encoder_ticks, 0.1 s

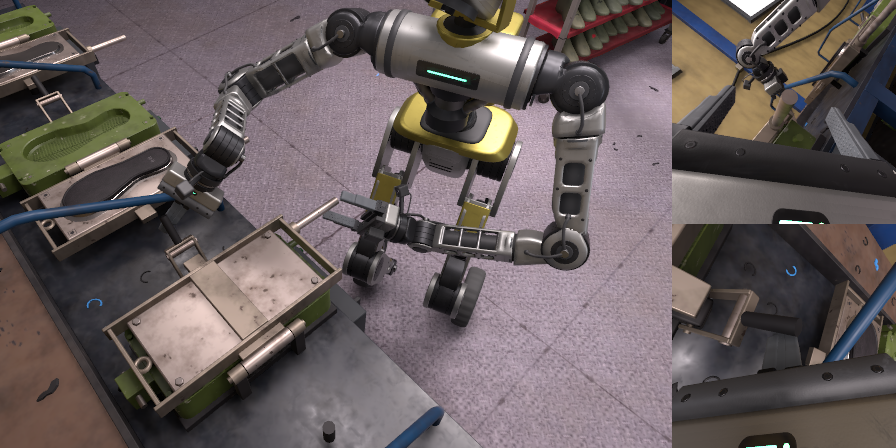R joints 24 54 -22 113 -160 89 4, 499 -413 138, 56 -43 -71, 19 -77 61, 0. L joints 27 21 -92 96 -130 -39 -95, 279 -144 103, 32 -87 38, -18 -45 -88, 110. Torso joints 270. Camera 898 159 876, -57 -28 -77, -44 90 0
2318,2664,1798,3332,225,3062,2090,0,2357,2286,1000,3140,566,1600,969,110,270

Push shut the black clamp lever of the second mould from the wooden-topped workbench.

2440,2640,1693,3328,232,3118,2124,0,2337,2349,979,3186,547,1571,963,110,270
